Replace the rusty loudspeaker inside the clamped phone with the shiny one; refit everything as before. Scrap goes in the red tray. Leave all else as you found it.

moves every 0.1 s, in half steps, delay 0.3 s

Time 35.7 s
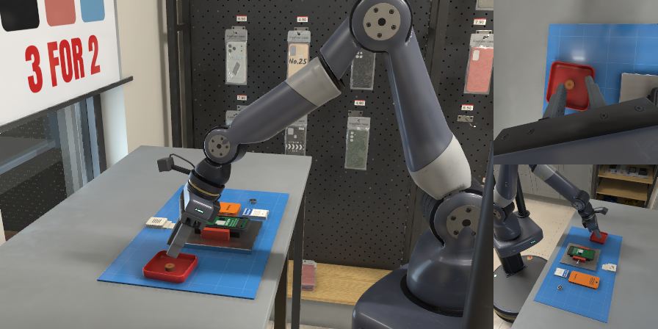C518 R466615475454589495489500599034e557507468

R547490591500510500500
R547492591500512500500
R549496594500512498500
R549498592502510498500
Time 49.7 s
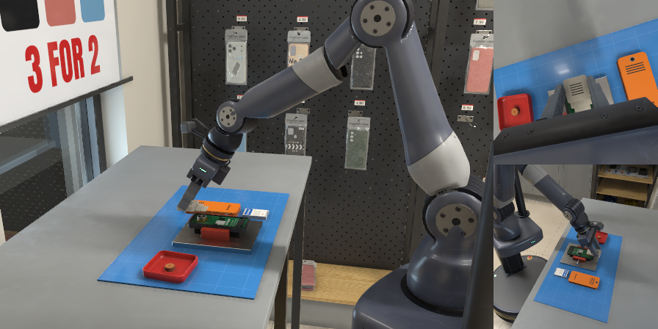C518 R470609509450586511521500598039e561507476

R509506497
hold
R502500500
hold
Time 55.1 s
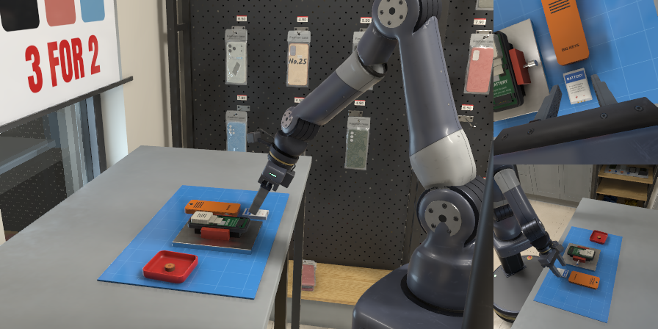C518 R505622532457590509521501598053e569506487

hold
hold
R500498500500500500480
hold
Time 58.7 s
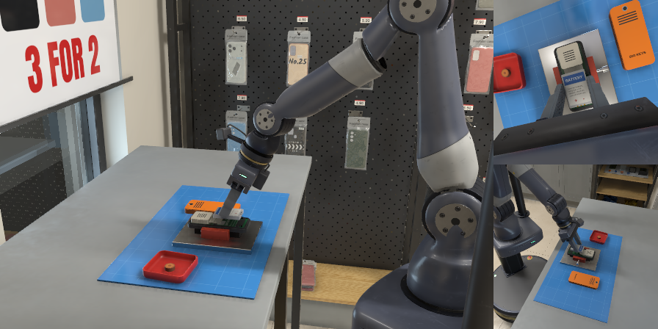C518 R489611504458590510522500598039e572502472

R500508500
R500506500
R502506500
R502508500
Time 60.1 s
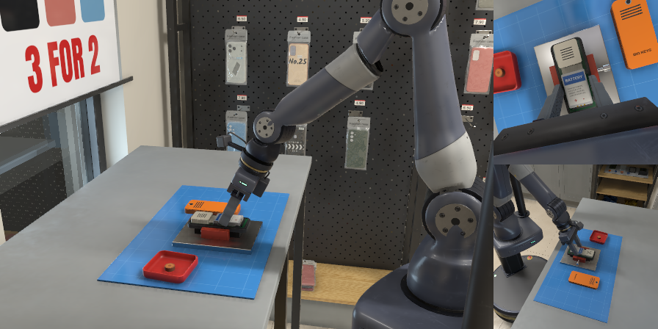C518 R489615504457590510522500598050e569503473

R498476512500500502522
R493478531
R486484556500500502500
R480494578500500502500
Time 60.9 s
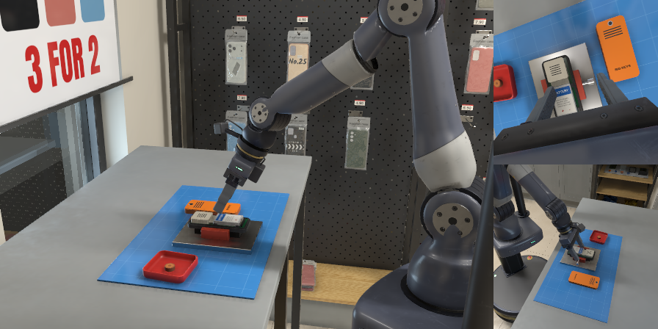C518 R486610518456589509522501598072e567505479

R486524556502500502500
R492524535502500502500
R497518518
R499512506
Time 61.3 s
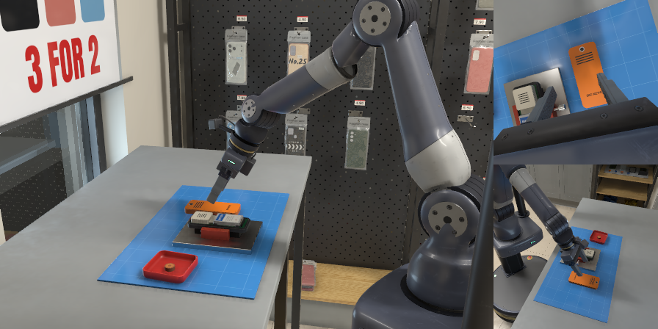C518 R481614535454588510522501598072e560511489

hold
R502500498
hold
hold
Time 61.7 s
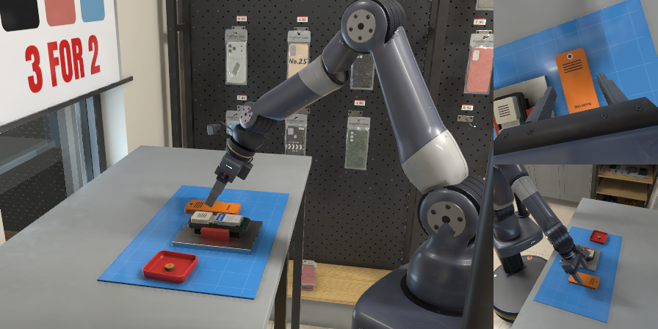C518 R480618539454588510522500598072e558512491

hold
R496514501500500502500
R491528503
R496528501
R500518500
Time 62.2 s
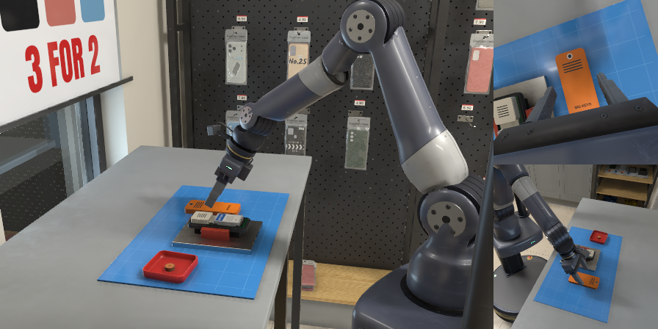C518 R480618538454588510522500598072e557513492

R502510500
R502504500
hold
hold
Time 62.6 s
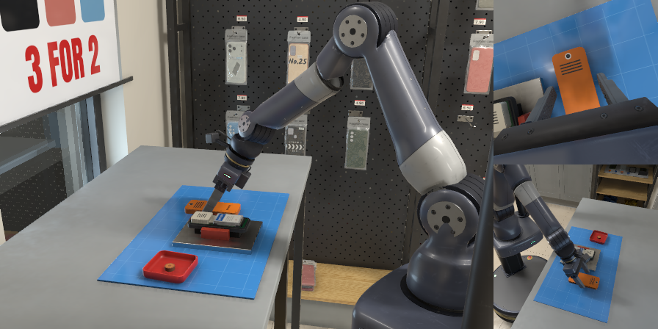C518 R479624539453588510522500598072e554515494

R500498500500500500472
hold
hold
hold
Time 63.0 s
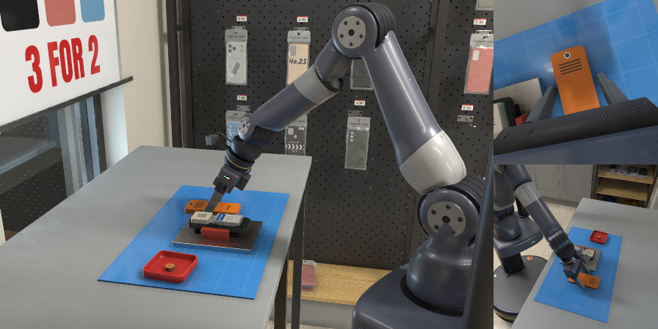C518 R479624539453588510522500598071e554515494

hold
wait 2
R502494498
R502488498
R502482500
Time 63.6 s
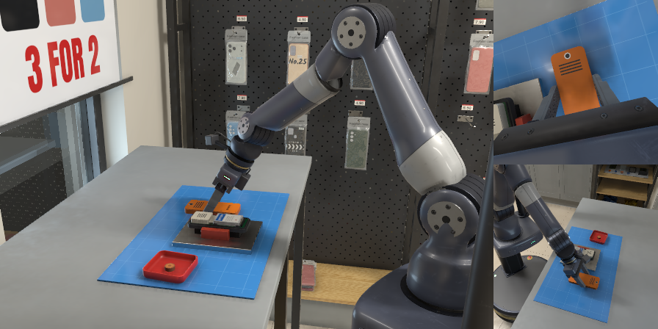C518 R479624539453588510522500598057e554515494

R502480500
R502486500
hold
R502498500
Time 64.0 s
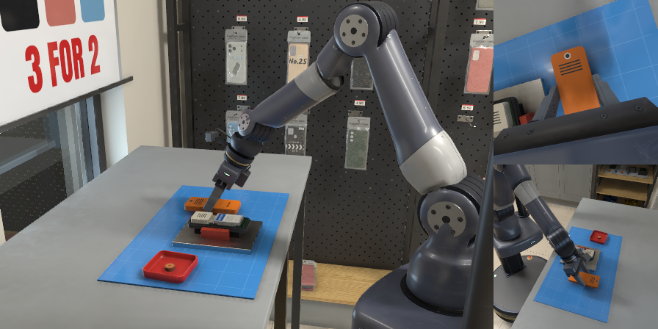C518 R479621539453588510522500598057e556514493

hold
R502494498
R504480490
R506464479
R510458457
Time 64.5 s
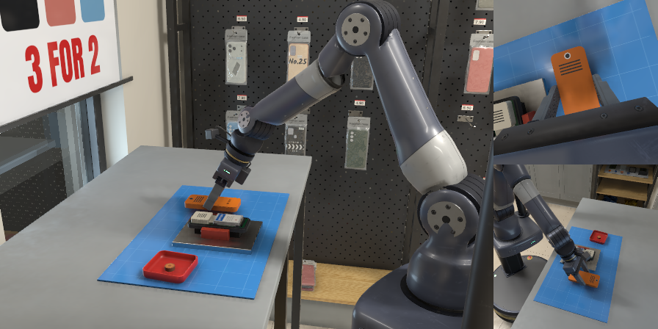C518 R479620539453588510522500598057e556513493

R513458435
R517466416
R518476406
R518486410
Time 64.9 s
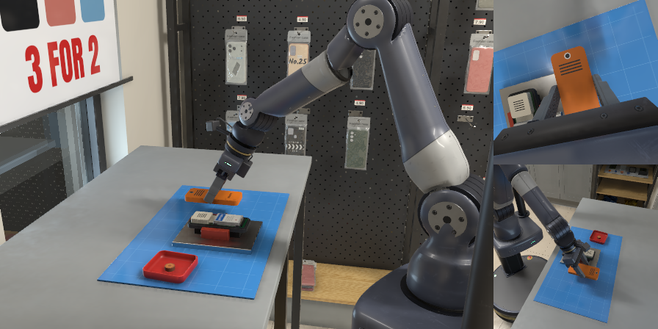C518 R480612530453588510522500598057e562508485

R514494421
R510500441
R509504461
R506506479
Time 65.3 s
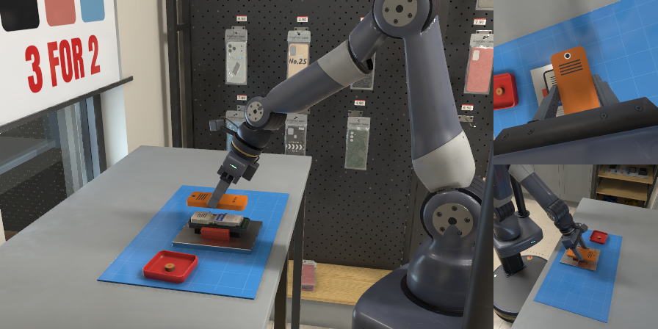C518 R484609511453588510522500598057e569504475

R504506490
hold
hold
hold
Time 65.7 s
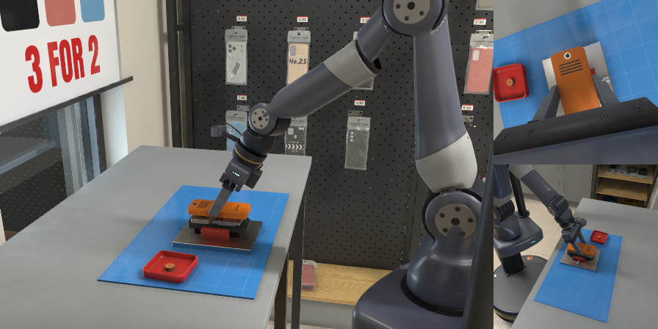C518 R485610505453588510522500598057e570503473

R500504500
R500512500
R502516500
R502516502
R502514502
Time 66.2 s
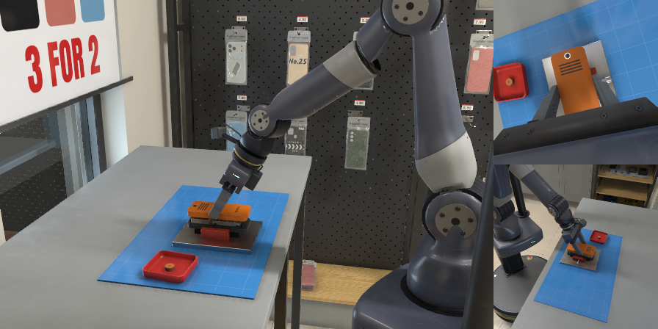C518 R485612505453588510522500598057e569503473

R502512500
R500512500500500498500
R498516500
R498524500
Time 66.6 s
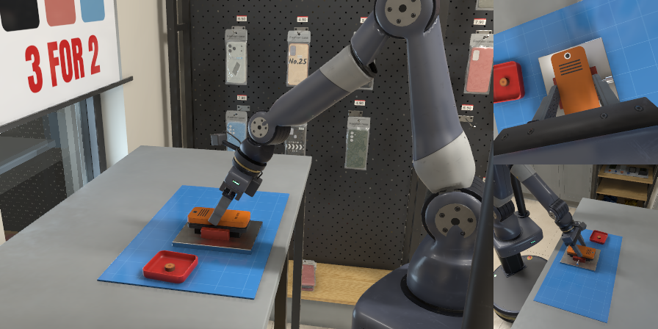C518 R485615505453588510522500598057e567504474

R496530501499500496500
R496530501
R496528501
R498516500500500498500
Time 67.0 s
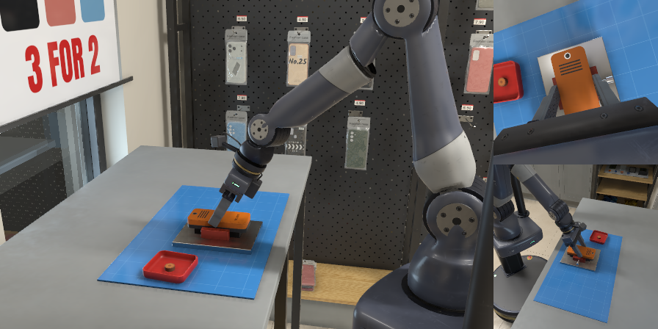C518 R484615505453588510522500598057e566504475

R502504500
R502498500500500500500
R502494500
hold
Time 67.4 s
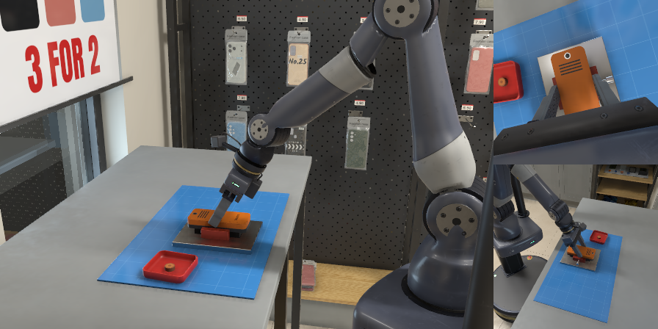C518 R484615505453588510522500598057e567504474

hold
R502494500500500500511
hold
hold
hold
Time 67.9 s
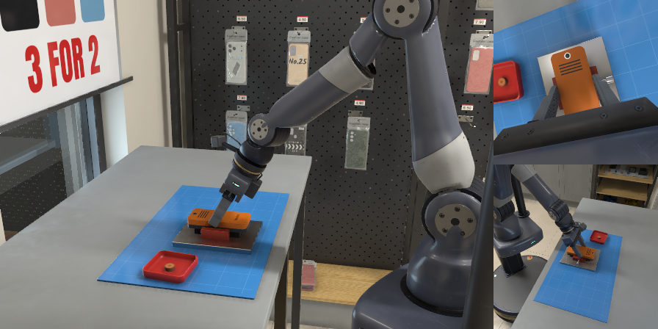C518 R484615505453588510522500598058e567504474

R502494500
R502484500
R506470499500500500522
R515456496
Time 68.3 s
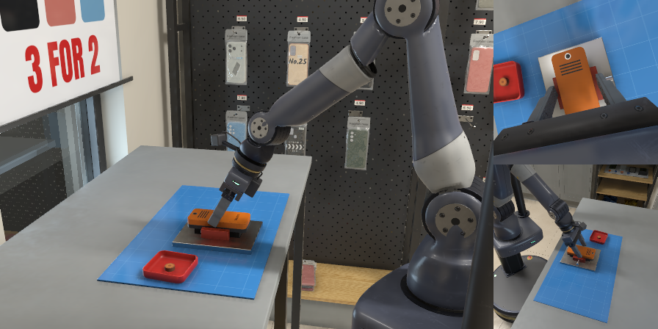C518 R485614505453588510522500598068e567504474

R529442495
R544432491
R548434490
R546442492
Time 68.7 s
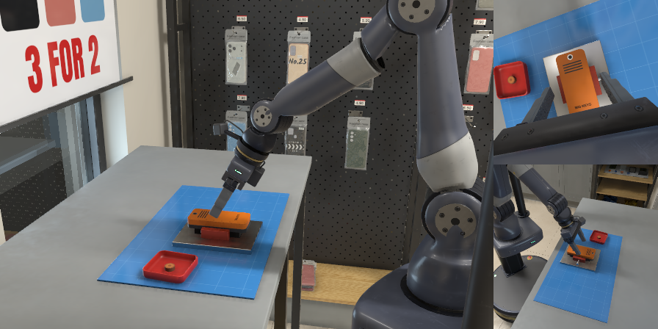C518 R488605504453588510522500598090e575501470

R536458494
R525472494
R515486496
hold
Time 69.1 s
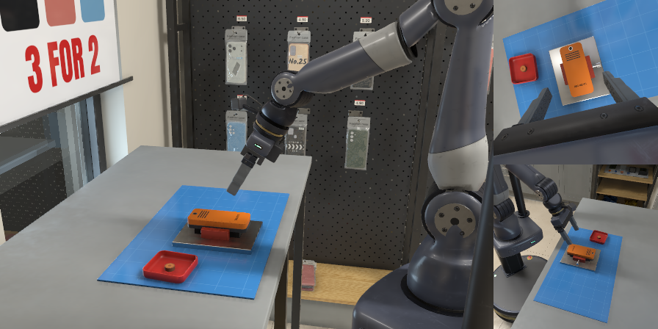C518 R497593502453588510522500598090e590499464

hold
hold
hold
hold
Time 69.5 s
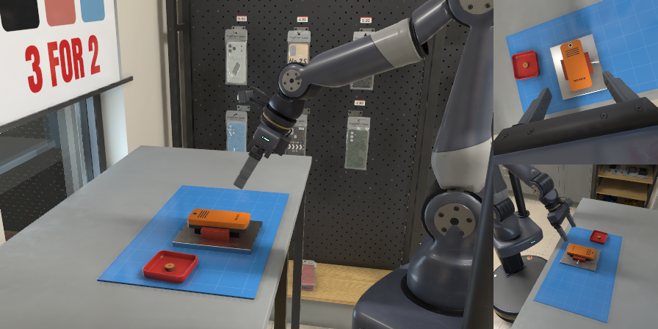C518 R499591502453588510522500598090e592499463

hold
hold
hold
hold
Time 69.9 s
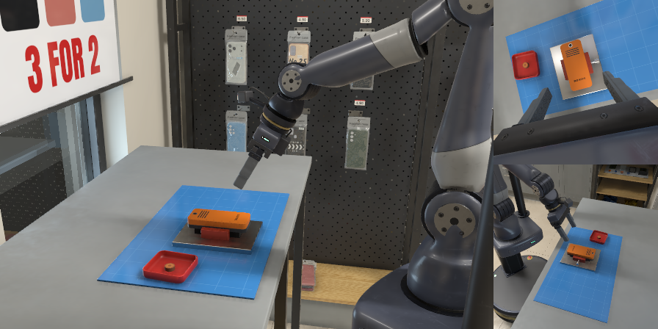C518 R499591502453588510522500598090e592499463

hold
hold
hold
hold
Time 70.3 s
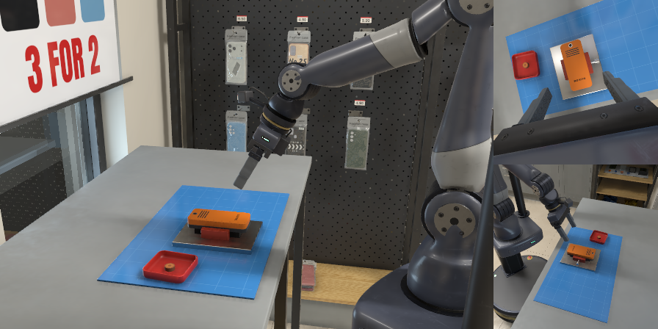C518 R499591502453588510522500598090e592499463

done
